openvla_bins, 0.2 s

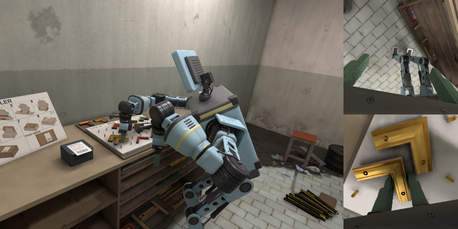R -296 152 1224, -17 93 34, -7 -35 93, 27. L -59 160 852, -11 82 57, 2 -57 82, 110. Base. Camera 1486, 11 -94 -34

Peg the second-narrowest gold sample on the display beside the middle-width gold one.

128 126 127 128 128 128 81 128 128 128 128 128 128 255 128 128 128
